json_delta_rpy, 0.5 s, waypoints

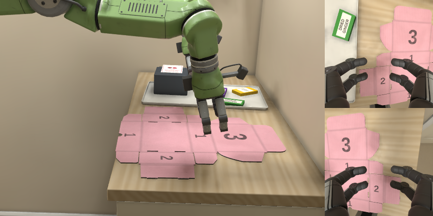R 702 -176 104, 18 19 -96, 12 -98 -17, 48, tips 18 -32 131, 18 32 130, -18 32 130, -18 -32 130. L 672 166 105, 22 -16 -96, 5 -98 17, 48, tips 18 32 130, 18 -32 131, -18 -32 131, -18 32 131. Base. Camera 643 -1129 481, -6 94 -34, 100 7 3

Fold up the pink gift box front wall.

{"right": {"position": {"x": -0.2, "y": 0.3, "z": -28.1}, "rotation": {"roll": 0.0, "pitch": -0.1, "yaw": 0.0}, "thumb": {"thumb_x": 0.0, "thumb_y": 0.0, "thumb_z": 0.7}, "index": {"index_x": 0.0, "index_y": 0.0, "index_z": 0.3}, "middle": {"middle_x": 0.0, "middle_y": 0.0, "middle_z": 0.3}, "ring": {"ring_x": 0.0, "ring_y": 0.0, "ring_z": 0.3}}, "left": {"position": {"x": -0.3, "y": 0.0, "z": -28.2}, "thumb": {"thumb_x": 0.0, "thumb_y": 0.0, "thumb_z": -0.1}, "index": {"index_x": 0.0, "index_y": 0.5, "index_z": -0.1}, "middle": {"middle_x": 0.0, "middle_y": 0.5, "middle_z": -0.1}, "ring": {"ring_x": 0.0, "ring_y": -0.5, "ring_z": -0.1}}}
